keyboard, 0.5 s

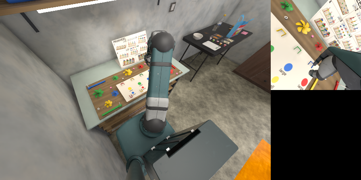R 140 610 688, 38 88 -28, -48 45 76, 10, tips 15 29 124, 15 64 125, 6 44 74. Base. Camera 752, 0 84 55, 100 0 0

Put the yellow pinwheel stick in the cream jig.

> d83 f27 w65 k3 q1 l1
